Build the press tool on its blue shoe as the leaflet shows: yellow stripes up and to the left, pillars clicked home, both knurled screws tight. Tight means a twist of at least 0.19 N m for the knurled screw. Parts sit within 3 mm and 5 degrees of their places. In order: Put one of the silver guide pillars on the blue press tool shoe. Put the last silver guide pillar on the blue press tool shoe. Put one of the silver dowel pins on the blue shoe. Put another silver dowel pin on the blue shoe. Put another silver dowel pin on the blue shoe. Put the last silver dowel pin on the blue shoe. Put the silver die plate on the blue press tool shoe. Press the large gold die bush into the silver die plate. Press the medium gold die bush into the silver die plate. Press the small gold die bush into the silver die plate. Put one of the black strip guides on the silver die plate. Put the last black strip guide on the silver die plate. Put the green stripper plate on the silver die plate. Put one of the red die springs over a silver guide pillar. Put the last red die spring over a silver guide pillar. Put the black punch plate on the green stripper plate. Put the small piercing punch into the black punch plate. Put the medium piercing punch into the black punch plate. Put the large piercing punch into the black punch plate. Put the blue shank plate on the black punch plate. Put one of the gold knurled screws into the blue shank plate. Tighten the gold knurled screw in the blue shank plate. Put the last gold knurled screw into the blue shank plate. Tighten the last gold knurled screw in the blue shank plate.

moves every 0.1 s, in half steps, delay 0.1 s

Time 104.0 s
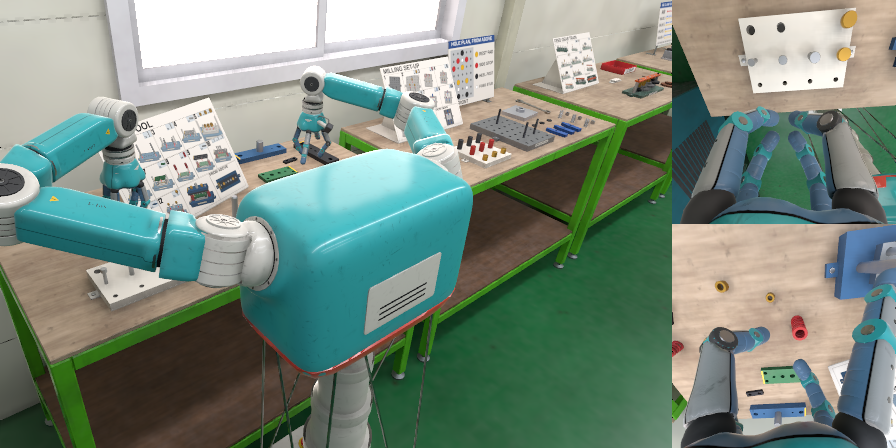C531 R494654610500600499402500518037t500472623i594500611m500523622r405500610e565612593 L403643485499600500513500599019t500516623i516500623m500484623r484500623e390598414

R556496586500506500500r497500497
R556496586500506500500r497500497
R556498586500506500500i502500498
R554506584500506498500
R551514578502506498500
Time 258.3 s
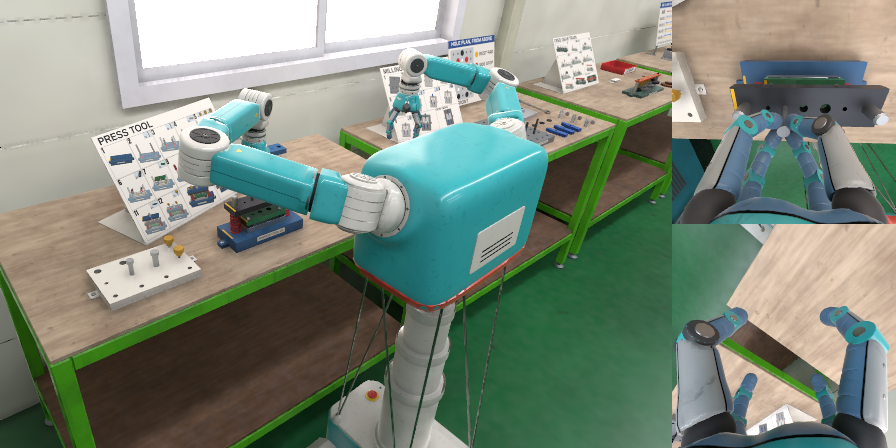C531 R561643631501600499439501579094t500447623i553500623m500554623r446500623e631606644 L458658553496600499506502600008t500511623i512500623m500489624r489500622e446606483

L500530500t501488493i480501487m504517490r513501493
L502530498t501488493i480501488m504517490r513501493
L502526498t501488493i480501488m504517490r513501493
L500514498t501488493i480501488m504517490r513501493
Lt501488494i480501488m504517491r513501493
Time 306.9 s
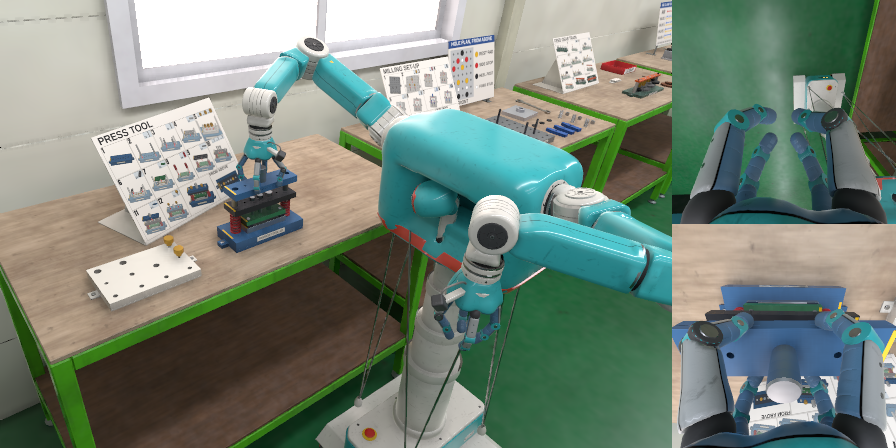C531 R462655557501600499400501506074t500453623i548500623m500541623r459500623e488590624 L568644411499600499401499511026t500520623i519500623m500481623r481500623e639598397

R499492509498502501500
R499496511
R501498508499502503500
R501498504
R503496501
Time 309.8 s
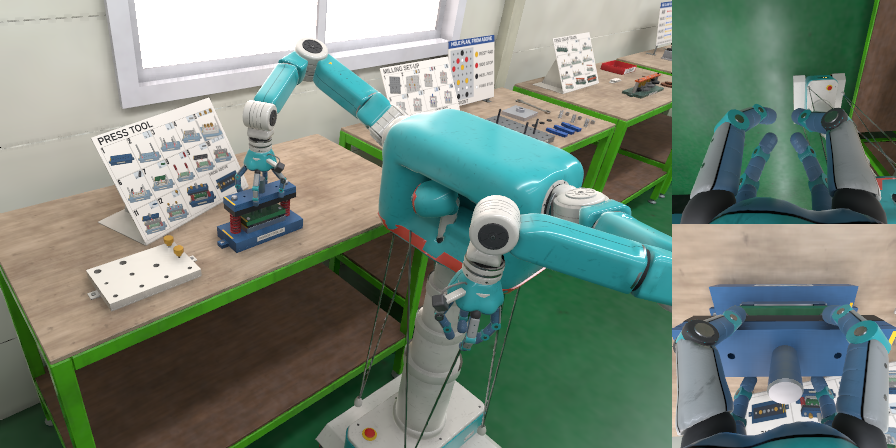C531 R462664559500600498400501507095t500445623i555500623m500554623r446500623e487591624 L569644411499600499401499511026t500520623i519500623m500481623r481500623e639598397

R500480500
R500472500
R501474502
R503480501
hold
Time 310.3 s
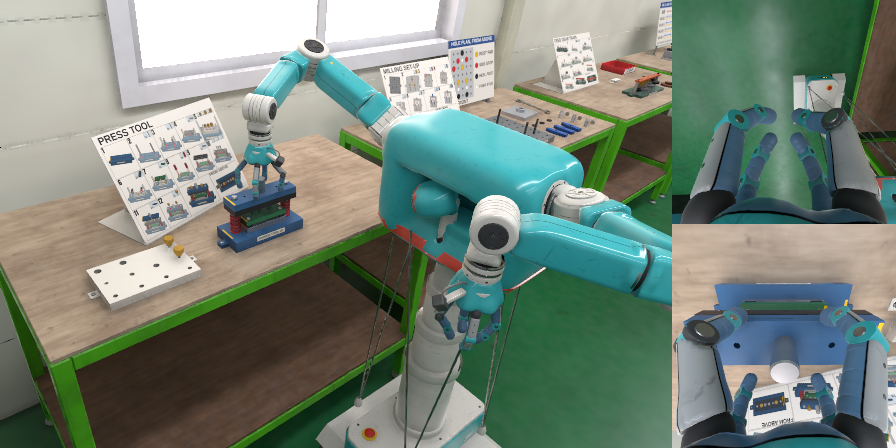C531 R462660559501600498400501507094t500446623i553500623m500554623r446500623e488591625 L569644411499600499401499511026t500520623i519500623m500481623r481500623e639598397

R500496500
R500498500
hold
R501488502
R501470502
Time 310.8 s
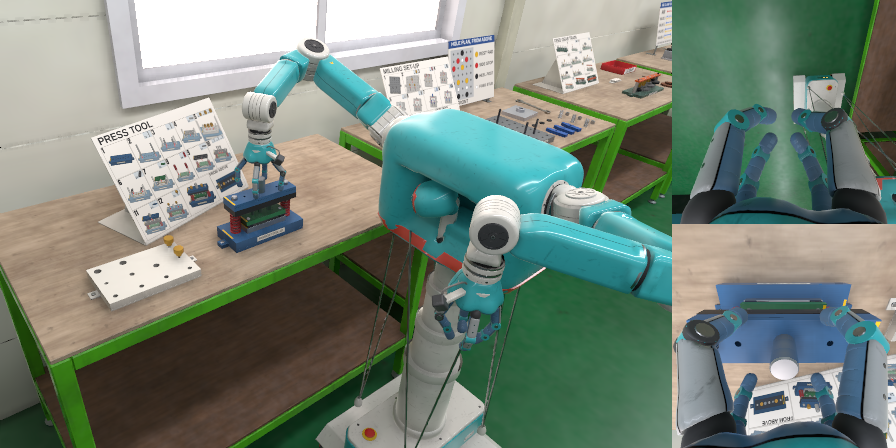C531 R462658559501600498400501507094t500446623i553500623m500554623r446500623e488591626 L569644411499600499401499511026t500520623i519500623m500481623r481500623e639598397

R500452500
R502436499
R502434499501500502500
R501442502
R501460502
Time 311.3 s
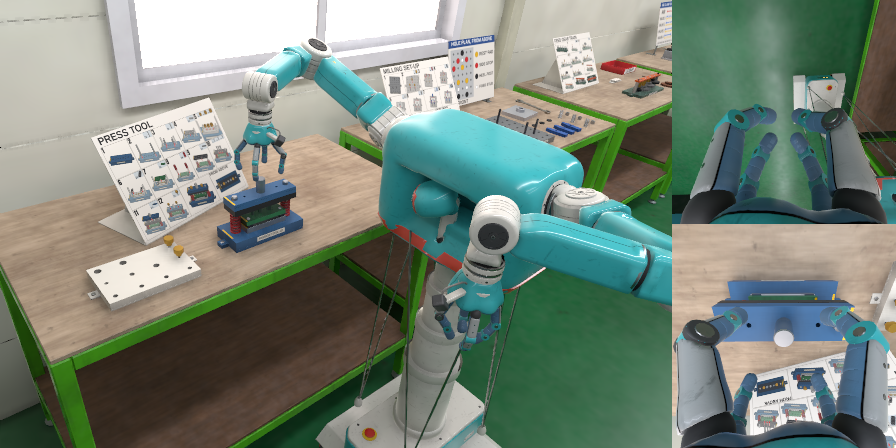C531 R462645559500600497400500507094t500446623i553500623m500554623r446500623e489591627 L569644411499600499401499511026t500520623i519500623m500481623r481500623e639598397

hold
R500494500
hold
hold
hold
R499498503
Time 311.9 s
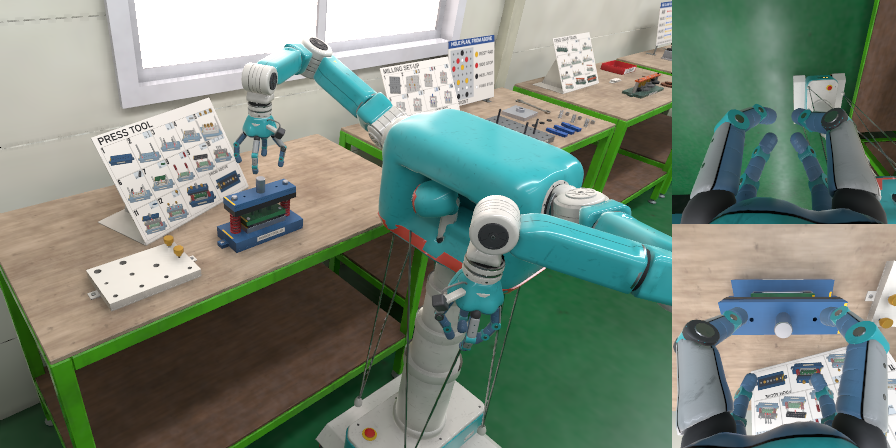C531 R462641559500600498400500507094t500446623i553500623m500554623r446500623e489590626 L569644411499600499401499511026t500520623i519500623m500481623r481500623e639598397

R497498505
R492496509498502501500
R489496510
R485496513498502501500
R482496515497504503500
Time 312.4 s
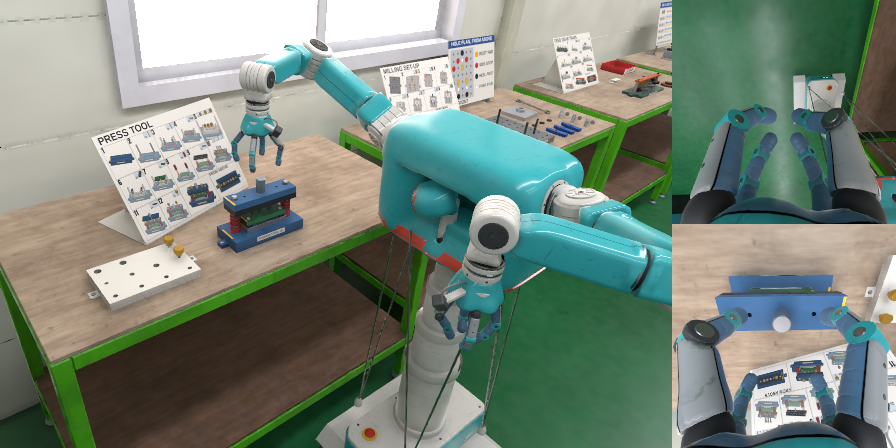C531 R459641561500600496400500508094t500446623i553500623m500554623r446500623e490591628 L569644411499600499401499511026t500520623i519500623m500481623r481500623e639598397

R478498518497504503500
R477498518496502501500
R475500519496502501500
R475502519496502501500
R474504517494502500500e497520511
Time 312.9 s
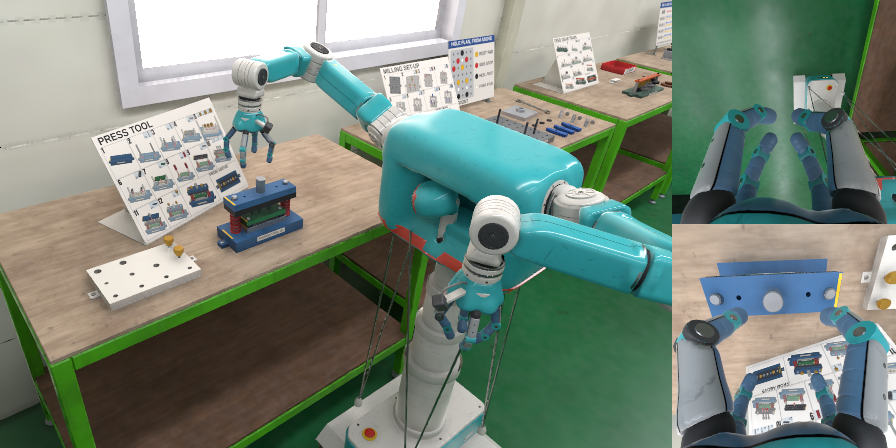C531 R452642566498600493401499511094t500446623i553500623m500554623r446500623e490594631 L569644411499600499401499511026t500520623i519500623m500481623r481500623e639598397

R474506517e493528511
R471510514494500500500e490534508
R468516511493498498500e489536506
R471518508495498497500e487532500
R475516502495496497500e486528496
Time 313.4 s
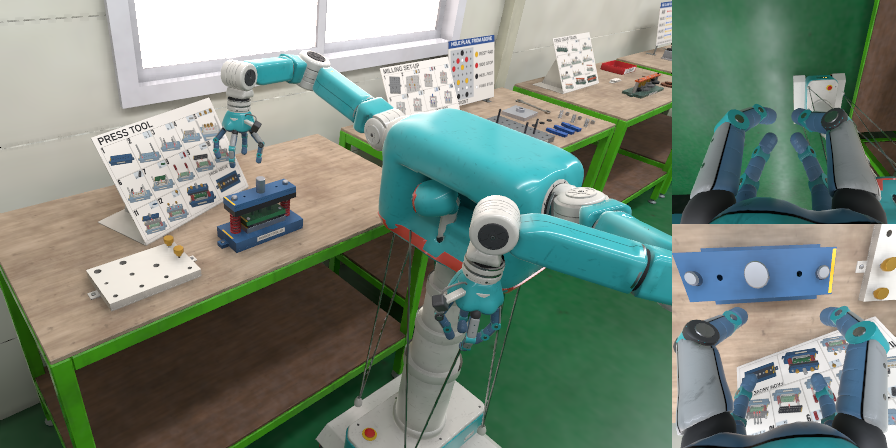C531 R445646568500599487400501510094t500446623i553500623m500554623r446500623e488602632 L569644411499600499401499511026t500520623i519500623m500481623r481500623e639598397

R475518496497494497500e480530490
R475520489497492497500e479528486
R476518485497490499500e477526482
R479518480497488499500e476522478
R481516475499488498500e474514473
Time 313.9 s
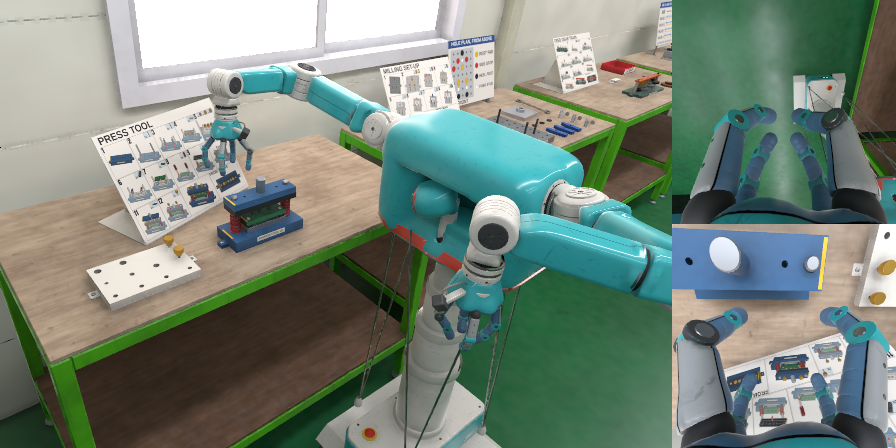C531 R438651564504599485400504501094t500446623i553500623m500554623r446500623e482610628 L569644411499600499401499511026t500520623i519500623m500481623r481500623e639598397

R482516472502486499500e473514469
R484512470502486499500e475512468
R484508470503486501500e477508470
R486504469503486501500e475500464
R487502468505484503500e477494463
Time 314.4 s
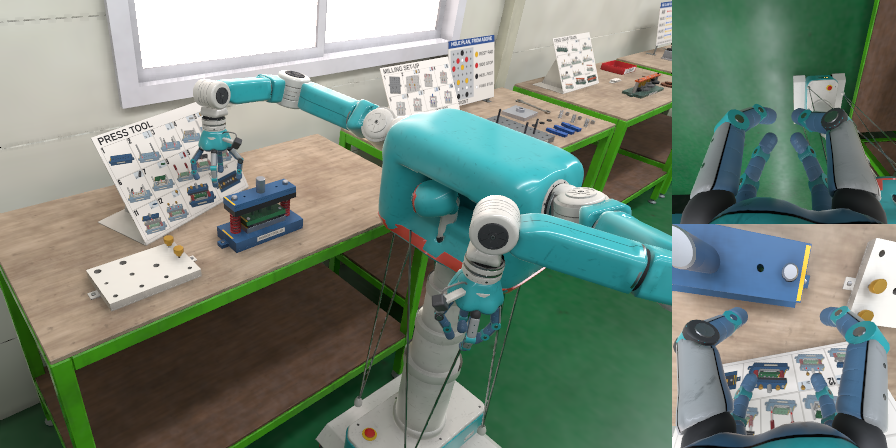C531 R434655556506599488401504487094t500446623i553500623m500554623r446500623e475612619 L569644411499600499401499511026t500520623i519500623m500481623r481500623e639598397

R487500468505484503500e480494465
R488496470506486504500e483492468
R491494473506488504500e486488471
R492492477506490504500e486490471
R493492479506490504500e489488474
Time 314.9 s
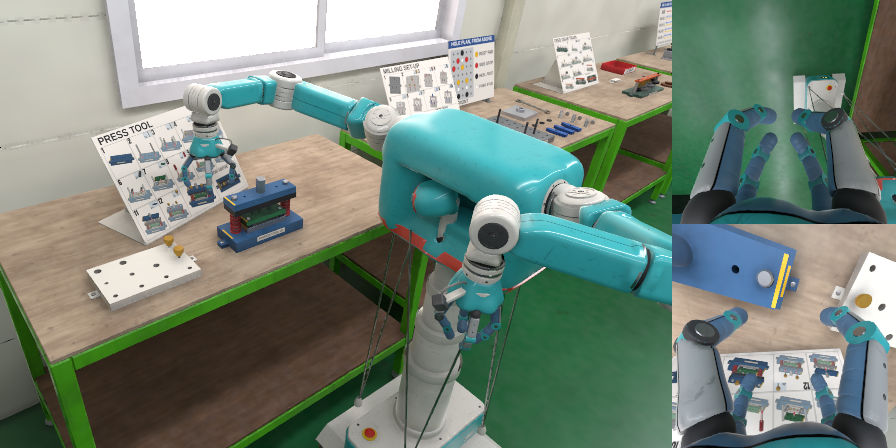C531 R431655548504600494403502476094t500446623i553500623m500554623r446500623e471610611 L569644411499600499401499511026t500520623i519500623m500481623r481500623e639598397

R494492481506490504500e489488474
R495490485505492503500e494490481
R494490489505494503500e494492483
R496492493503496503500e496494489
R498494494e497494492
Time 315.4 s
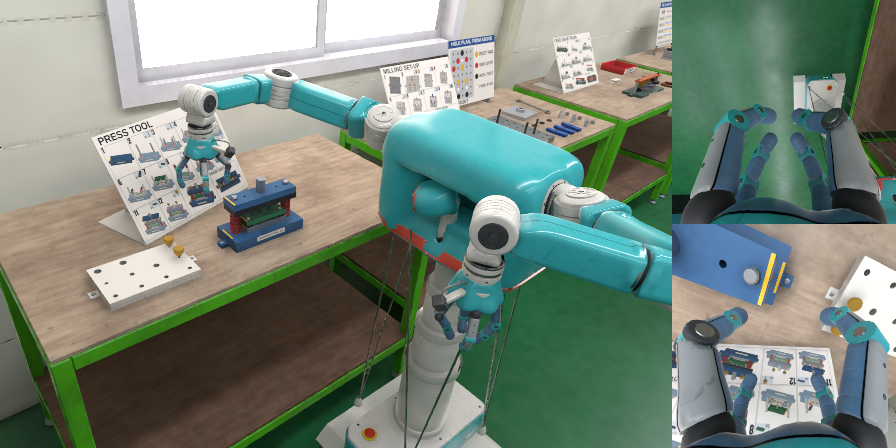C531 R429653544501600500405501468094t500446623i553500623m500554623r446500623e469607605 L569644411499600499401499511026t500520623i519500623m500481623r481500623e639598397

R499496498501498502500
hold
hold
R496508487t500501500i499500500m500499500r502500500
R490522470t500509500i490500500m500491500r510500500
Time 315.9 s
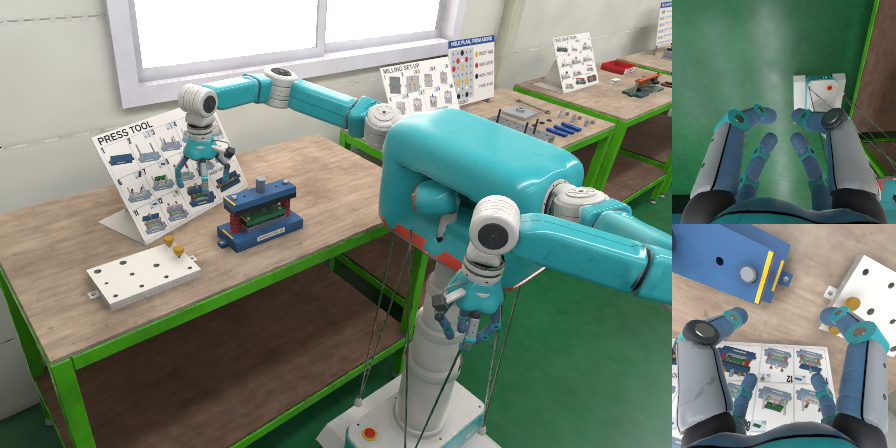C531 R428654542500600500406500467094t500446623i553500623m500554623r447500623e468607603 L569644411499600499401499511026t500520623i519500623m500481623r481500623e639598397

R482538453t500511500i488500500m500489500r512500500
R477548442497500499500t500510500i488500500m500489500r512500500
R474554433t500506500i488500500m500488500r512500500
R473556431t500504500i488500500m500488500r512500500
R475554430498500501500t500509500i489500500m500488500r511500500
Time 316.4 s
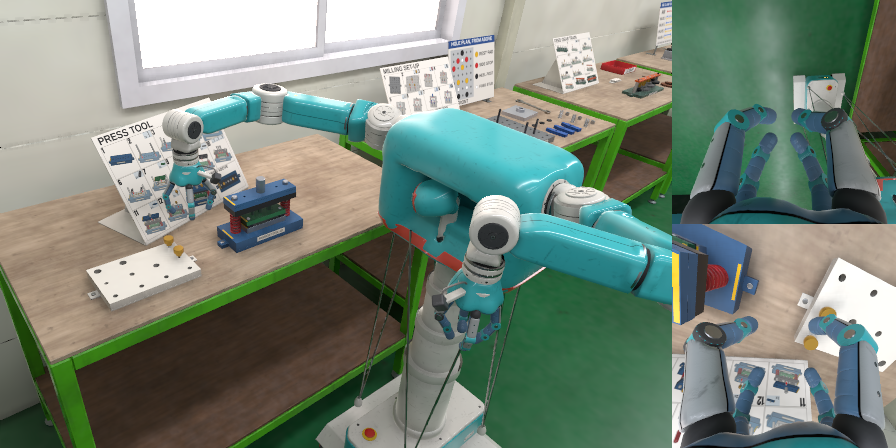C531 R422666528501600499406501467068t500458623i539500623m500540624r461500623e464614591 L569644411499600499401499511026t500520623i519500623m500481623r481500623e639598397

R477552436t500511500i495500500m500494500r505500500
R483550455t500505500m500498499
R489546474t500507498i486500496m500486496r514500496
R495540491t500503500i498500500m500498500r502500500
R499534498498500501500t500507498i490500497m500490497r509500497
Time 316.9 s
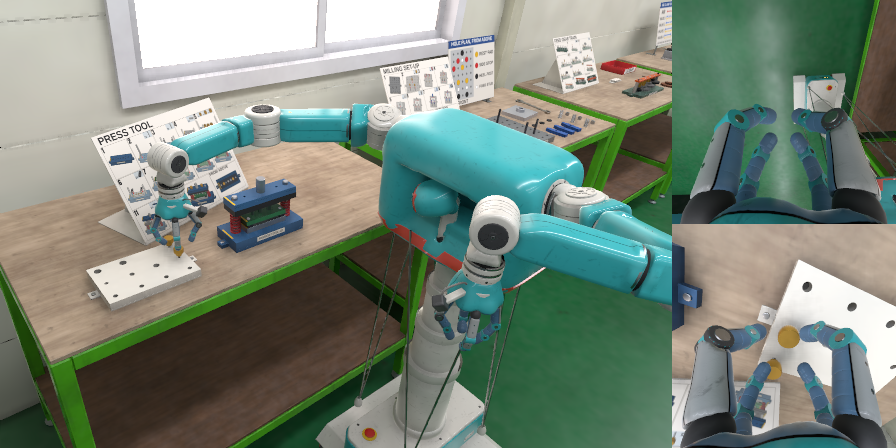C531 R417680515501600499406500467044t500469622i526500622m500527622r474500622e463622573 L569644411499600499401499511026t500520623i519500623m500481623r481500623e639598397

R503518501t500500501i505500501m500504501r495500501
Rm500504501r496500501
R501496502
Ri503500501m500503501
hold
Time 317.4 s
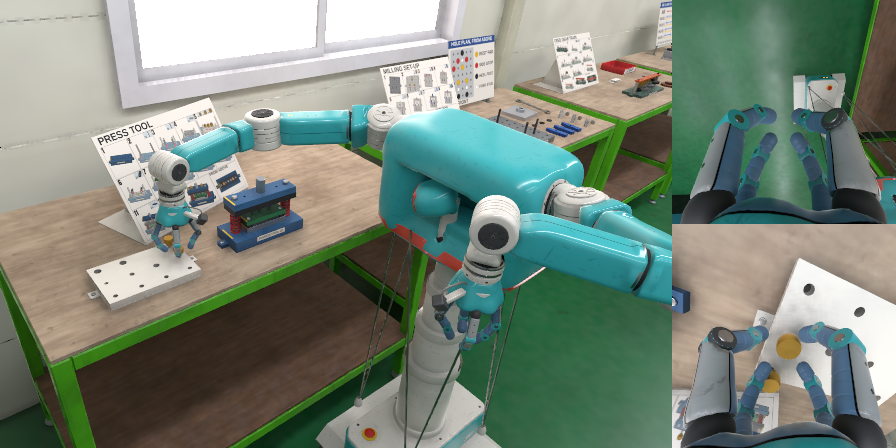C531 R417684515501600498405500467046t500470623i529500623m500529623r471500623e463625573 L569644411499600499401499511026t500520623i519500623m500481623r481500623e639598397

hold
hold
hold
hold
R502494499
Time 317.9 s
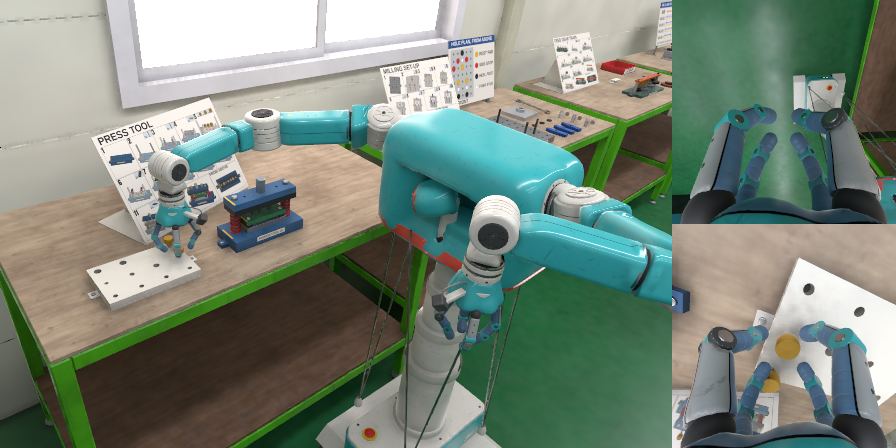C531 R417684515501600498405500467046t500470623i530500623m500530623r471500623e463625573 L569644411499600499401499511026t500520623i519500623m500481623r481500623e639598397

hold
hold
R501498502
R503498501
R505500496502498499500
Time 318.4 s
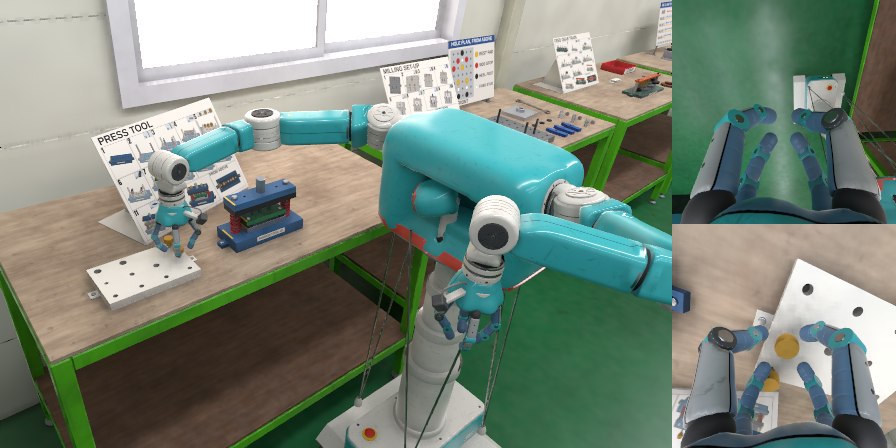C531 R417684515501600498406500467046t500470623i530500623m500530623r471500623e463625573 L569644411499600499401499511026t500520623i519500623m500481623r481500623e639598397

R506500494503496501500
R504498494
hold
hold
Rt500504500i496500500m500496500r504500500
Rt500505500i495500500m500495500
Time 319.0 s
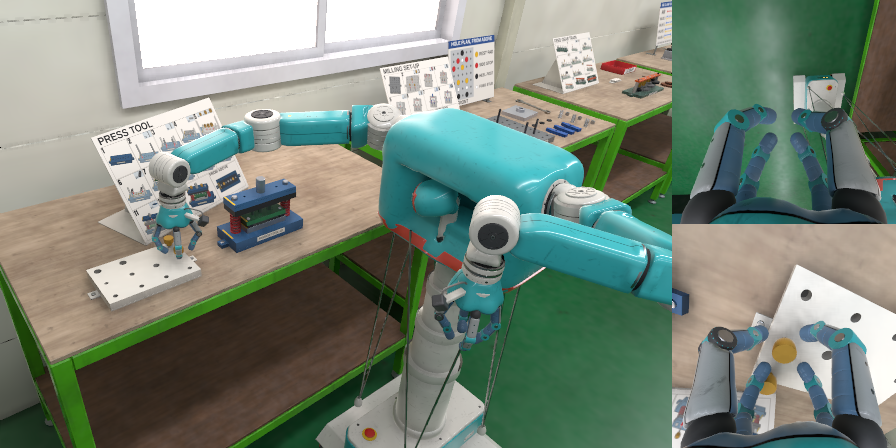C531 R418684514500600499406500466046t500470623i530500623m500530623r471500623e463625572 L569644411499600499401499511026t500520623i519500623m500481623r481500623e639598397

Rt500505500i495500500r505500500
Rt500505500i495500500m500495500r505500500
Rt500505500i495500500m500495500r505500500
Rt500505500i495500500m500495500r505500500
Rt500505500i495500500m500495500r505500500
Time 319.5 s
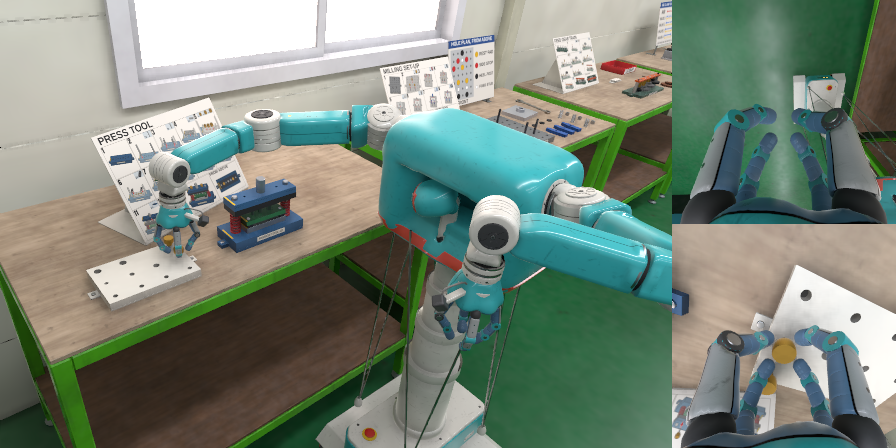C531 R418684513500600499406500466029t500479623i522500623m500522623r478500623e463625572 L569644411499600499401499511026t500520623i519500623m500481623r481500623e639598397

Rt500505500i495500500m500495500r505500500
Rt500505500i495500500m500495500r505500500
Rt500505500i495500500m500495500r505500500
Rt500500499i499500500m500499500r505500500
Rt500506496i490500495m500490495r509500495
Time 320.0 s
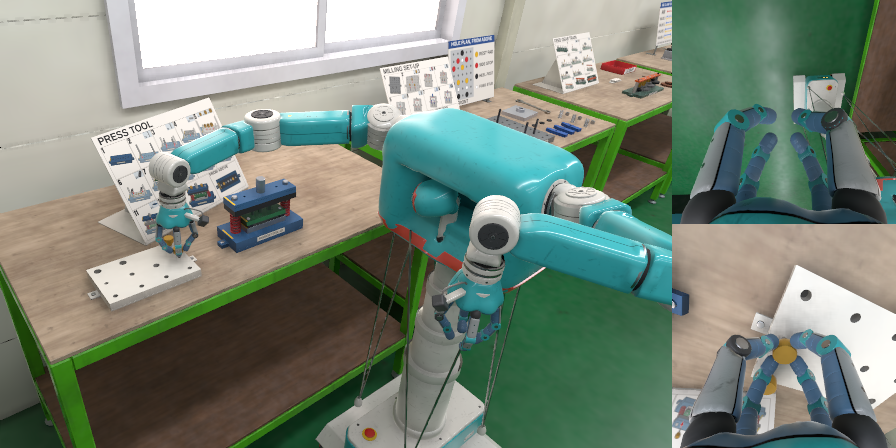C531 R418684513500600499406500466021t500484624i518500624m500518624r483500624e463625572 L569644411499600499401499511026t500520623i519500623m500481623r481500623e639598397

Rt500517490i475500485m500475485r524500485
Rt500525484i465500474m500465474r533500474
R502494499t500520488i471500480m500471480r527500481
R503478501i472500481m500472481
R501460502
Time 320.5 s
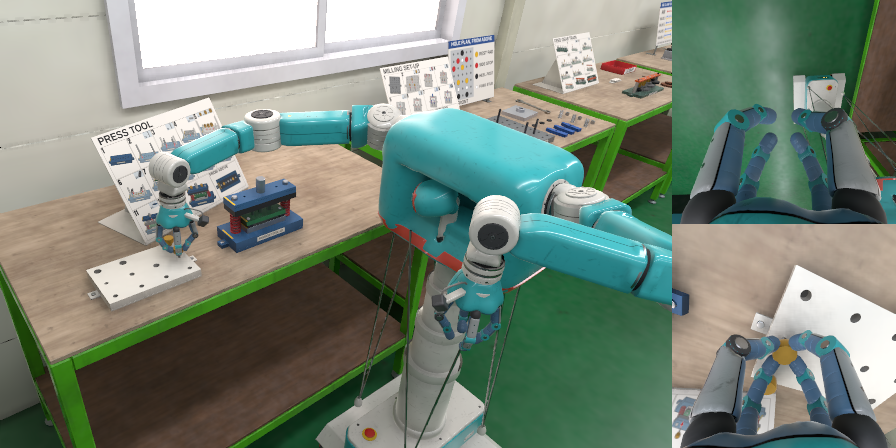C531 R418683513500600499406500466017t500485622i516500623m500516623r485500622e463624572 L568644411499600499401499511026t500520623i519500623m500481623r481500623e639598397

R501440502e495468497
R503426501t500521487i470500479m500470479r528500480e498460501
R505410503t500523485i467500475m500467475r531500476e499456503
R509398510t500525482i464500471m500465471r534500472
R526404527t500526481i463500469m500463469r535500470
